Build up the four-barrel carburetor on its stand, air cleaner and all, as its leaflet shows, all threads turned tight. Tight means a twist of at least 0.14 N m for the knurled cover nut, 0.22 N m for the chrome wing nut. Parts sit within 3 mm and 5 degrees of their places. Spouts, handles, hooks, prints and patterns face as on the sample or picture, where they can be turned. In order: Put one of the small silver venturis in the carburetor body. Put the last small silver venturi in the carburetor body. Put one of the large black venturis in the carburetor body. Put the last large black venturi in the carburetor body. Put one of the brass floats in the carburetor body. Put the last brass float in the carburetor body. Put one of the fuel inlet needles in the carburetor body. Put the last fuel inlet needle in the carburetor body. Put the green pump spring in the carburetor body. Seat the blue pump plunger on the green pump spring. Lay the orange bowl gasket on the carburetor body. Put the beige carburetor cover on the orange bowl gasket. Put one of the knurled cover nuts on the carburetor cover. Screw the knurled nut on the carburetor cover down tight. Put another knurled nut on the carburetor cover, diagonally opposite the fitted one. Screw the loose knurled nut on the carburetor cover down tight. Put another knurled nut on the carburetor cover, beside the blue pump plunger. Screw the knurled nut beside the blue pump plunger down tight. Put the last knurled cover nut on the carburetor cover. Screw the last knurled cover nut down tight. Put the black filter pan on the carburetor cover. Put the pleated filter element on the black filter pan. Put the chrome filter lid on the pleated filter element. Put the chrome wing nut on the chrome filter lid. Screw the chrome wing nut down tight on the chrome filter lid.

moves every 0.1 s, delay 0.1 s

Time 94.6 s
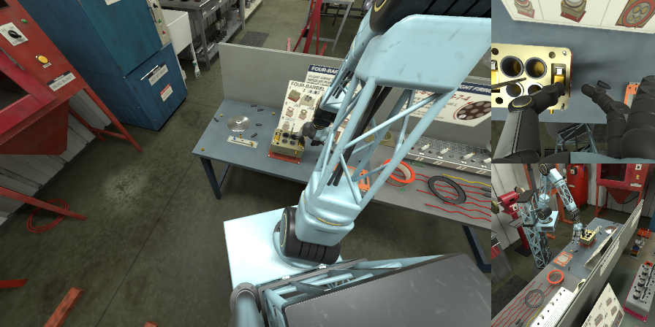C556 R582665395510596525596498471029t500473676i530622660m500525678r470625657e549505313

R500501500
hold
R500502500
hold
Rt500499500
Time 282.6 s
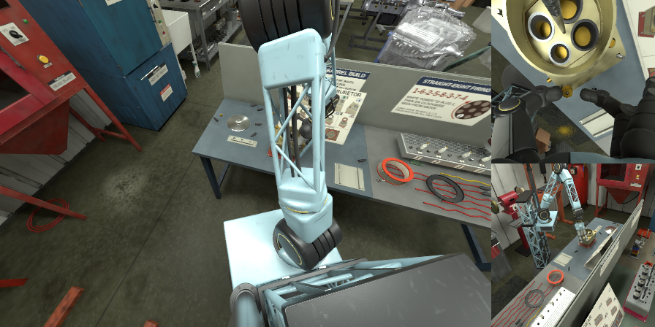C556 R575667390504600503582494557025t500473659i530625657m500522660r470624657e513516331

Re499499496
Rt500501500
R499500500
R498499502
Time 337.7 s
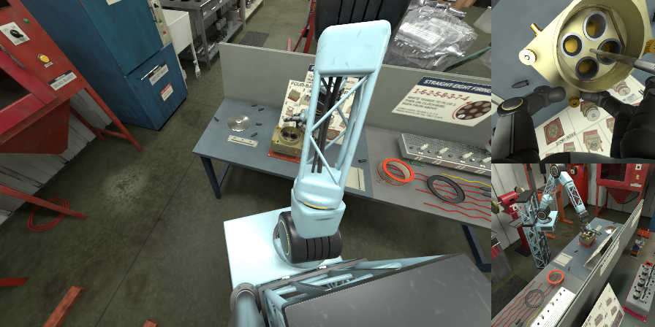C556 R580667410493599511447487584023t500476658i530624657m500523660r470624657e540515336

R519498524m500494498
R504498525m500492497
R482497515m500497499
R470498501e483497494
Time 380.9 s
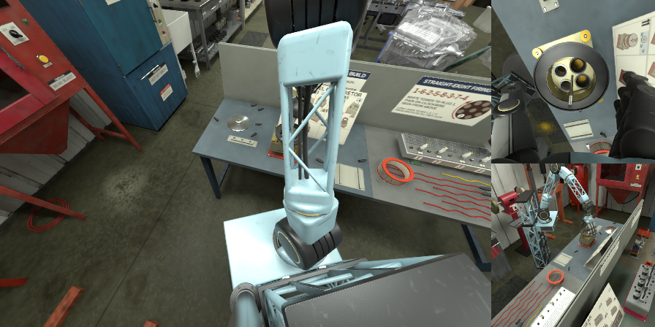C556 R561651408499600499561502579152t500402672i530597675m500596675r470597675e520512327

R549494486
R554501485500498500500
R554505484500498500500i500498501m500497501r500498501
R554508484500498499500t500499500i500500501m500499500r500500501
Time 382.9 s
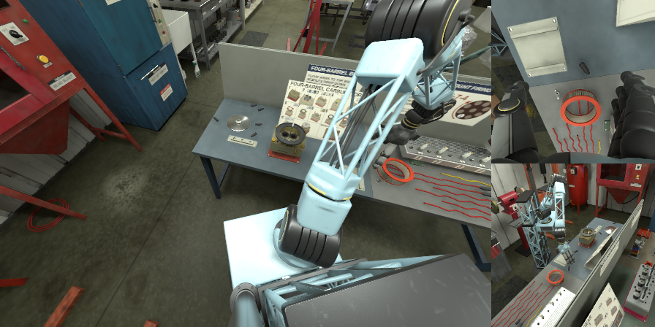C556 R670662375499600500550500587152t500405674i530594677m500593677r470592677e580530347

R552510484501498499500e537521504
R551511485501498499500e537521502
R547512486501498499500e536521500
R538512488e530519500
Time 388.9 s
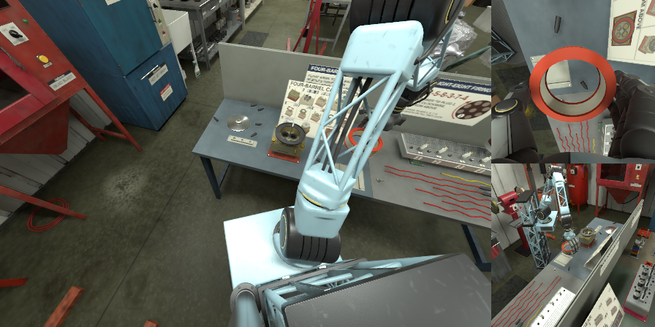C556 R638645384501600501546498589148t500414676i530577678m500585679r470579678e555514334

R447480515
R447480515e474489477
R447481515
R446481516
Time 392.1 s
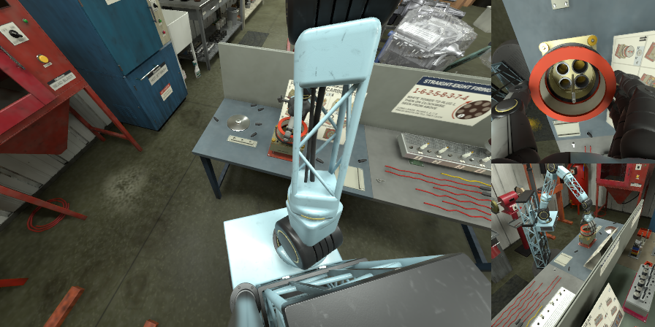C556 R559650407501600502547498588149t500413676i530577678m500585679r470579678e524509322

hold
Rt500505501i500496501
Rt500502500i500498500r500499500
Rt500499500i500501500m500501500r500501500
hold
Rt500499500i500501500r500501500
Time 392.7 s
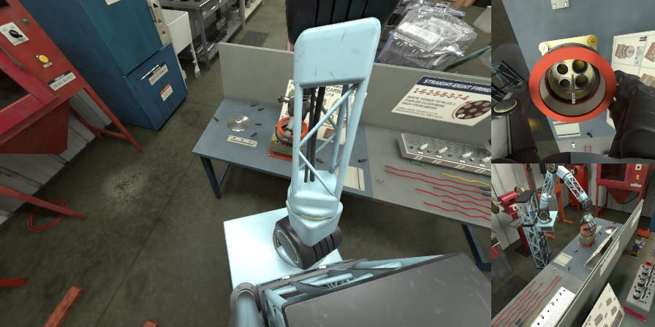C556 R559650408501600502547498588151t500411675i530578678m500586679r470580678e524509322

Rt500499500i500501500m500501500r500501500
Rt500498500i500502500m500503500r500502500
Rt500494500i500507500m500506498r500507500
Rt500495500i500510500m500506498r500506501
Rt500498500i500509500r500506500
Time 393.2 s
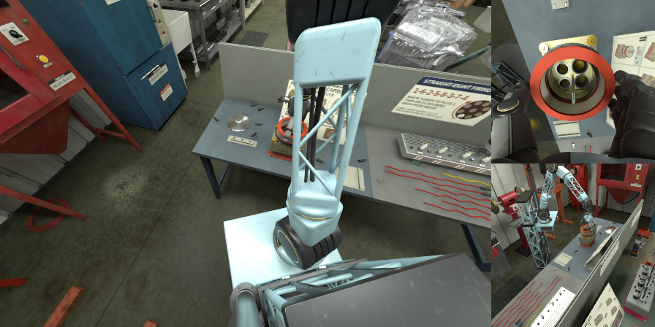C556 R559649408501600502547498588152t500406675i530585678m500591677r470586678e524509322

Rm500502499r500504500
Rm500499501
Rt500501500m500498501
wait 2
Ri500501500r500501500
Ri500509496r500509496
Ri500521490r500521490
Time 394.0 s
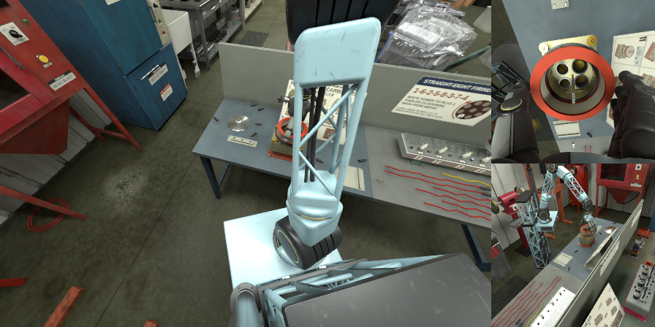C556 R559649408501600502547498588152t500408676i530591678m500591678r470591678e524509322

Ri500523487r500523487
Ri500521487r500521487
Ri500514490r500513490
Ri500511491r500511491
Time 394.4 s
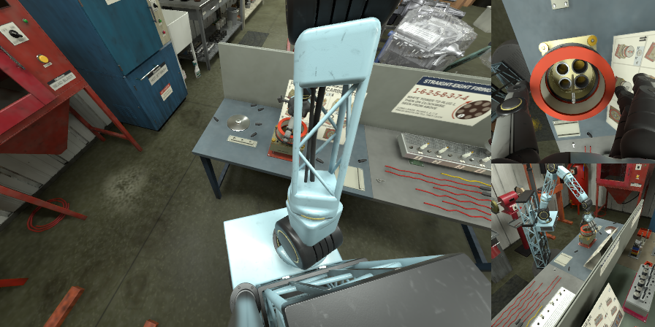C556 R559649408501600502547498588152t500408676i530613666m500591678r470613666e524509322

hold
Ri500504496r500505496
R500498500i500505496r500505496
R500492500r500505496
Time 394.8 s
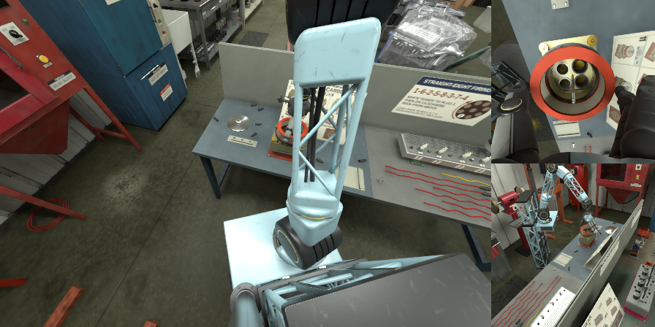C556 R559649408501600502547498588152t500408676i530621660m500591678r470621661e524509322

R496486503r500502498
R487484510i500501499
R476488519499501500500t500503500m500496500
R466498528499502500500t500507500m500492500
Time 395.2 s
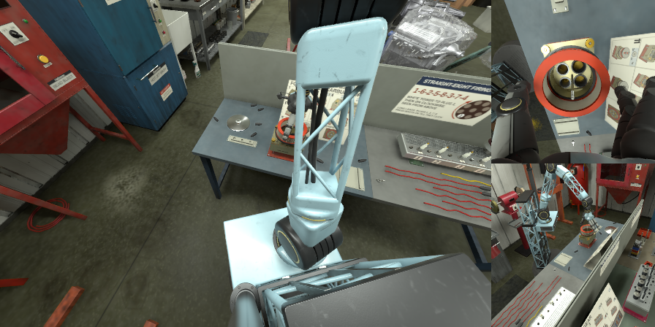C556 R557645409500600502547498588152t500408676i530625656m500591678r470624657e524508320

R461509532500503500500t500510500m500490500
R459516533500503500500t500511500m500490500
R461518532t500510500m500490500
R461519532500502501500t500508500m500489500
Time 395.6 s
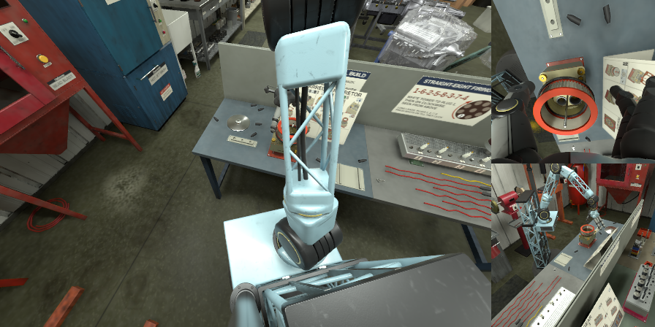C556 R540648423501600501551499586137t500419676i530625657m500579678r470624657e514515331

R461519533500503501500t500507500m500489500
R461519532t500506499m500489500
R461519532501502501500t500506499m500488500e475524525
R461519532501503501500t500507499m500488500e475526524
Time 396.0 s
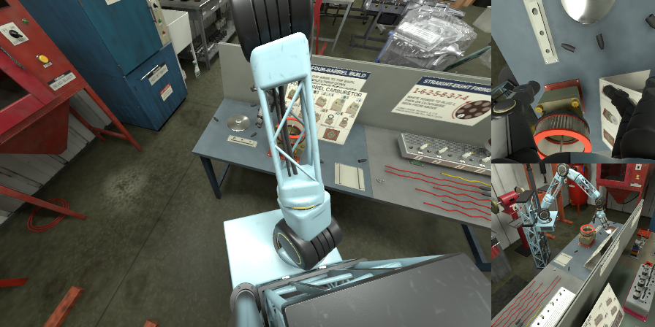C556 R524655436501600500553500585115t500427676i530625657m500566678r470625657e504525342

R461520532501503500500t500508500m500488500
R461520532500503500500t500509500m500488500
R461519532t500509500m500488498
R462520532501502501500t500509500m500488493
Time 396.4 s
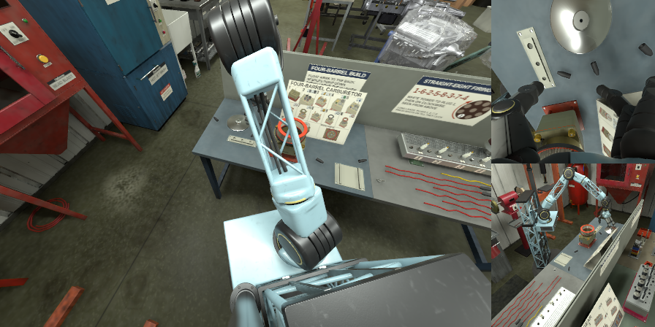C556 R510662448501600500556500583096t500434676i530625657m500553678r470625657e497534350

R463521531501503501500t500509500m500488488
R465521529t500509500m500489484
R469521527501502500500t500510500m500496492
R476520521501502501500t500510497m500497494
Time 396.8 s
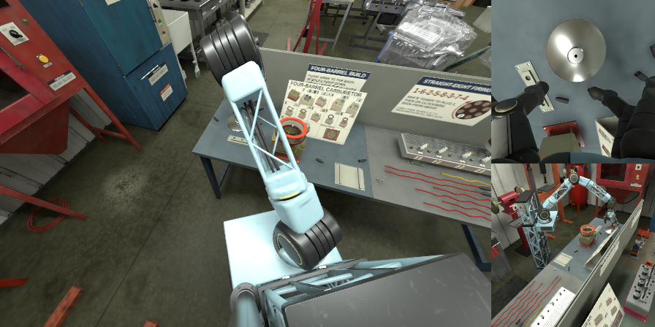C556 R495671461500600499559500581070t500443676i530625657m500537666r470625657e490547359

R483517514t500511492
R492512507t500511487
R497508502t500511485
R500503500500500500500t500507495i500499501m500497499r500499501
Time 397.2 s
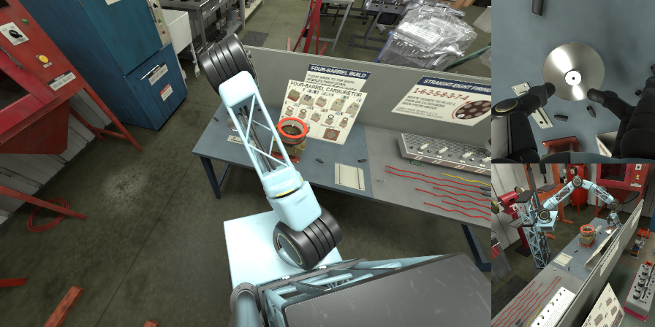C556 R487678467500600500561500580054t500457670i530625657m500534661r470625657e487556365

Rt500497502i500499500m500500499r500500499
Rt500498500i500499500r500500499
Rt500501496i500501499m500501500r500501499
R500502500t500500499
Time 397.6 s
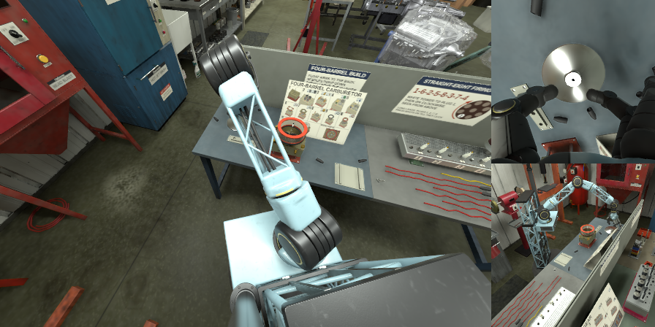C556 R487679467500600500561500580049t500461663i530623658m500534660r470624657e487556365

R501507500t500502497
R501514500t500500499
R501522500t500502497
R501527500
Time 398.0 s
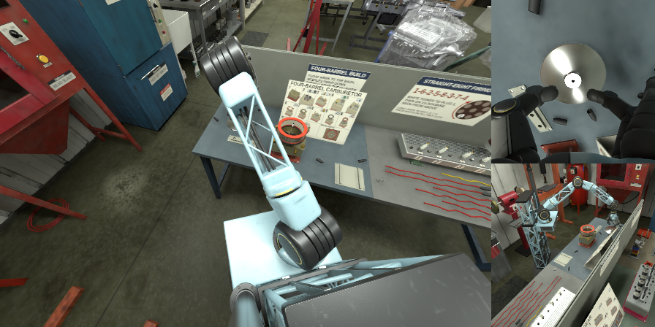C556 R487682468500600500561500580048t500463660i530625656m500534660r470625656e487557366

R501527500e495514506
R500522500
R499514500
R500507500
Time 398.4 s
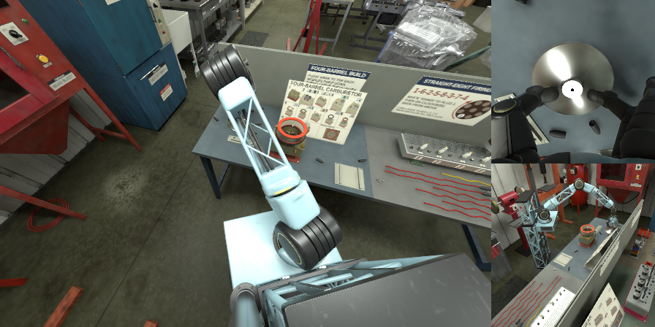C556 R488692467500600499561501580047t500464658i530625656m500534660r470625656e485563369

R501503499
hold
R500500500
Rt500501500m500497500
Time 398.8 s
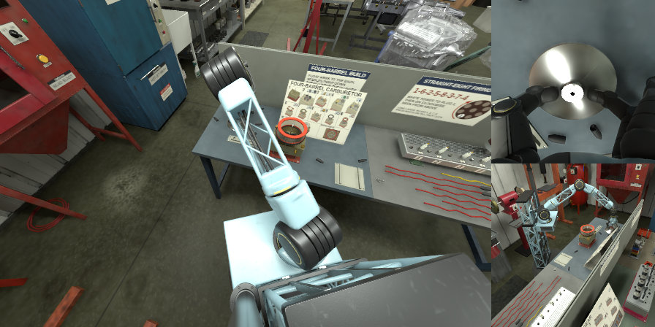C556 R488694468500600500561500580047t500464658i530625656m500534660r470625656e485564369

Rt500504500m500495500
hold
Rm500495500
Rt500504500m500495500
Rt500505500m500495500
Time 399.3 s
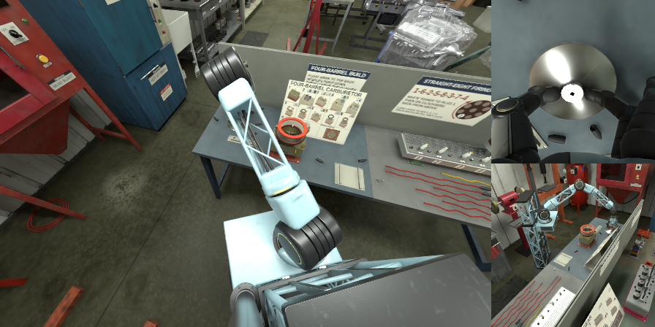C556 R488694468500600500561500580039t500467658i530625656m500529660r470625656e485564369

Rt500501500m500499500
Rt500502498i500497503m500496498r500497502
Rt500504497i500493506m500492496r500493506
Rt500506497m500490495r500493506
Ri500493506m500491496r500492506
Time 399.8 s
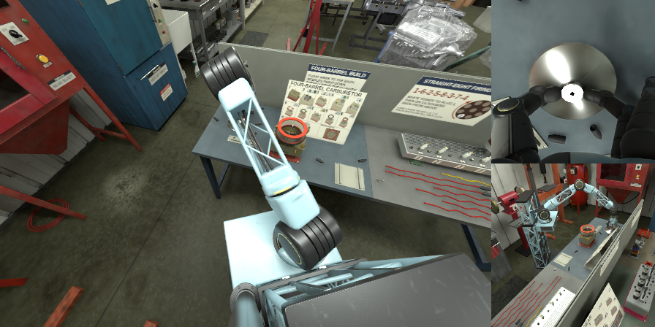C556 R488694468500600500561500580035t500469658i530623658m500527660r470622659e485564369

Rt500506498i500492506m500490497r500492506
Ri500492506m500491497r500492506
Ri500492506r500492505
Rt500507498i500492505m500491497r500492505
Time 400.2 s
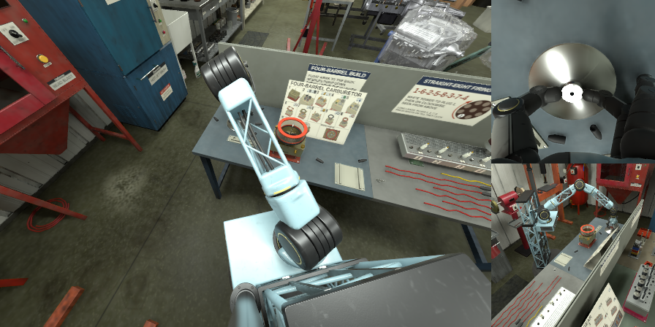C556 R488694468500600500561500580033t500469657i530614666m500525659r470613666e485564369

R500497500i500492505r500492505
R500491500i500496503r500492505
R502482498i500495503m500490496r500492505
R506471495500502500500m500490496r500492504
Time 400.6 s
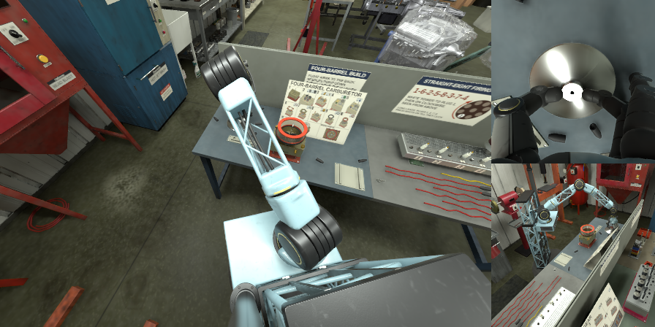C556 R488693468500600500561500580031t500471658i530606672m500525660r470604672e485563369

R512461491500503500500t500507498i500500499
R519455485500504500500i500499500
R525454480500505500500t500507497i500498501r500497501
R528455476500506500500i500495503
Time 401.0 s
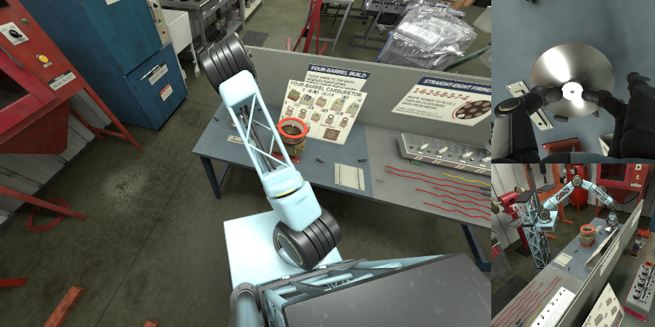C556 R492679464500600500563500577030t500471658i530603672m500525660r470596676e488553363

R531457475500506500500e511465473
R532458474499506499500
R532459474499505499500
R533460473499505500500
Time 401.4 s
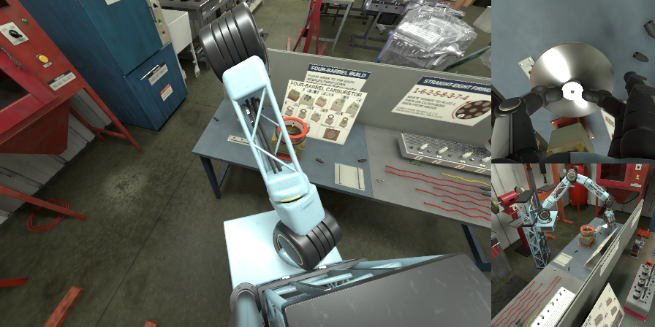C556 R504661454500600501570500572030t500471658i530599675m500525660r470594676e493538352

R535462472499506500500
R537465471499506499500
R537468470499506499500
R538470469499505500500
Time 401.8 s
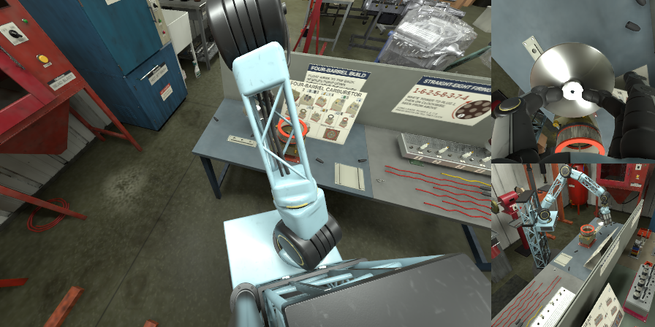C556 R520645441500600501576500565030t500471658i530598675m500525660r470594676e503522337

R540473467499505500500
R542477466499506499500
R542482466500506499500e519481473
R543485465500506500500e519483474
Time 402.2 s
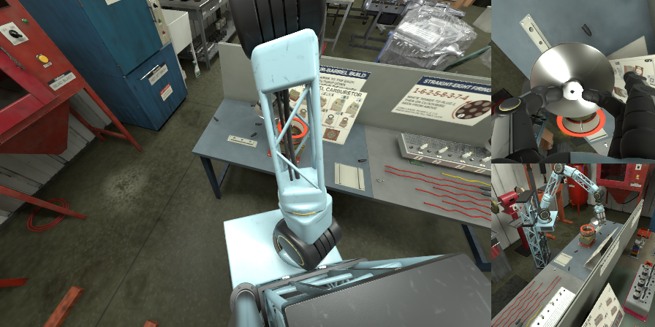C556 R534635429500600500580500560030t500471658i530598675m500525660r470594676e510515328

R543489465499505500500e520485476
R542494466499505499500
R537501470499505499500
R528508477499504499500
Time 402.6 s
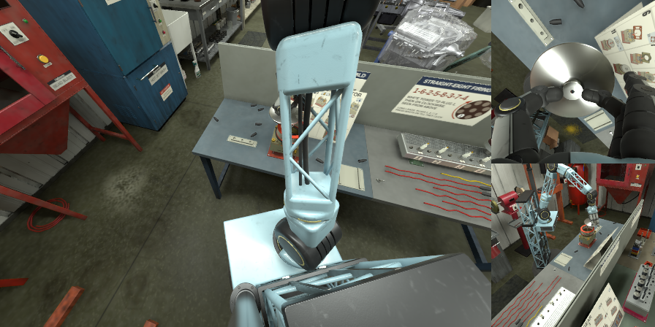C556 R551631415499600501585500553030t500471658i530598675m500525660r470594676e518508317

R519513485
R508513493
R502509498500500500500
hold
